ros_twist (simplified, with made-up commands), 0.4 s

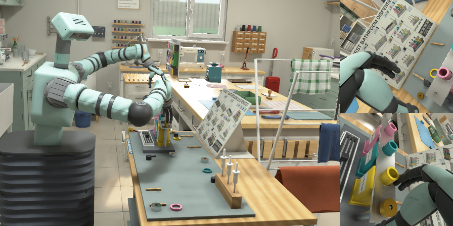R 505 -6 152, 0 0 -100, 51 86 0, 68, tips 10 -3 104, 20 78 105, 5 78 105. L 497 259 275, 0 0 -100, -94 34 0, 61, tips 13 -3 105, 20 -76 106, 6 -76 105. Base. Camera 198 -1735 631, 18 95 -24, 98 -17 5

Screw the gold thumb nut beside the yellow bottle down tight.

right_twist: {linear: {x: -0.010, y: -0.017, z: 0.000}, angular: {x: 0.00, y: 0.00, z: 0.00}}
right_gripper: {position: 0.066}
right_thumb: {thumb_x: 0.002, thumb_y: 0.004, thumb_z: 0.001}
right_index: {index_x: 0.000, index_y: 0.000, index_z: 0.000}
right_middle: {middle_x: 0.000, middle_y: 0.000, middle_z: 0.000}
left_twist: {linear: {x: 0.001, y: -0.001, z: 0.000}, angular: {x: 0.00, y: 0.00, z: 0.00}}
left_gripper: {position: 0.061}
left_thumb: {thumb_x: 0.000, thumb_y: 0.000, thumb_z: 0.000}
left_index: {index_x: 0.000, index_y: 0.000, index_z: 0.000}
left_middle: {middle_x: 0.000, middle_y: 0.000, middle_z: 0.000}
cmd_vel: {linear: {x: 0.000, y: 0.000}, angular: {z: 0.000}}
